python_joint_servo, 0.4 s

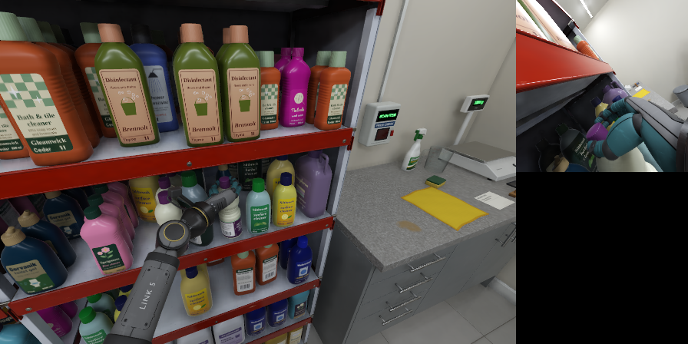R joints -81 81 -109 115 6 27 149, 516 -79 1257, 91 -42 -2, -42 -90 9, 25, tips 11 20 104, 20 57 105, 6 57 105. Torso joints 587. Base. Head -31 29. Camera 18 113 1585, 75 -45 -49, -52 -86 0
arm.servo_j([-1.421, 1.421, -1.905, 2.009, 0.109, 0.472, 2.607])
arm.gripper.move(0.025)
arm.move_thumb(0.011, 0.020, 0.104)
arm.move_index(0.020, 0.057, 0.105)
arm.move_middle(0.006, 0.057, 0.105)
torso.move(0.587)
base.move(0.000, 0.000, 0.000)
head.move(-0.543, 0.513)

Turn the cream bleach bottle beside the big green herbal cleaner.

arm.servo_j([-1.561, 1.188, -1.934, 2.258, 0.075, -0.033, 2.462])
arm.gripper.move(0.010)
arm.move_thumb(0.015, 0.038, 0.099)
arm.move_index(0.019, 0.049, 0.103)
arm.move_middle(0.005, 0.050, 0.102)
head.move(-0.541, 0.513)
